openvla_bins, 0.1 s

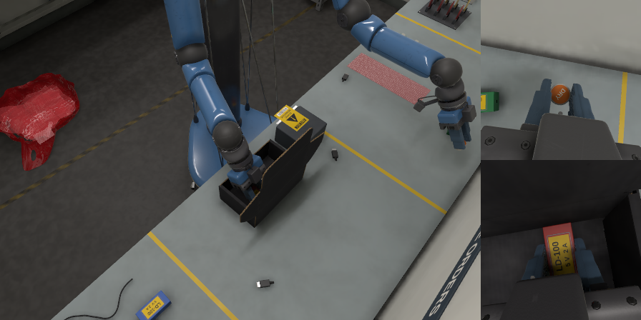R 56 106 1057, 40 76 51, -68 62 -40, 36. L 635 -54 1055, 46 77 44, -68 62 -39, 27. Base. Camera 1774, 0 -54 -84

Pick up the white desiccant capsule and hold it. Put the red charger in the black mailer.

128 128 128 128 128 128 139 128 128 128 128 128 128 56 128 128 128
